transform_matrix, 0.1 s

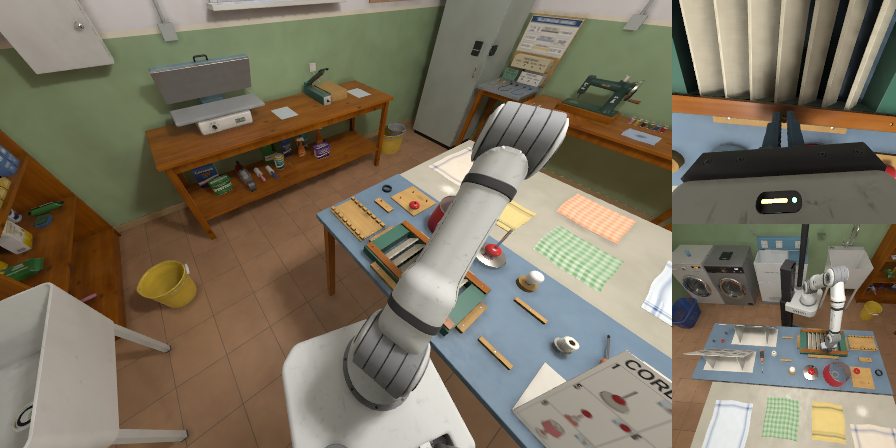R 335 -417 69, 0 0 -100, 88 47 0, 8. Base. Camera -2 125 772, 63 -21 -75, -32 -95 0
matrix: -0.468 0.884 -0.001 0.335 0.884 0.468 0.000 -0.417 0.000 -0.001 -1.000 0.069; gripper: 0.008
base: 0.000 0.000 0.000

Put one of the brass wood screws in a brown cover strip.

matrix: -0.398 0.918 -0.001 0.336 0.918 0.398 0.000 -0.416 0.000 -0.001 -1.000 0.067; gripper: 0.000
